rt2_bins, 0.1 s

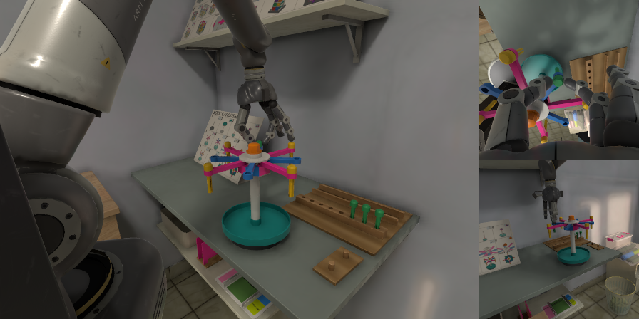R 546 -328 254, 2 -6 -100, 30 -95 6, 21, tips 0 -25 175, 30 95 177, 0 20 178, -30 95 176. Base. Camera -177 -198 444, 94 -9 -33, -11 -99 -4

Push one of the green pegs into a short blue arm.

0 124 125 135 128 129 130 200 128 128 128 128 132 125 128 128 128 128 132 125 128 128 128
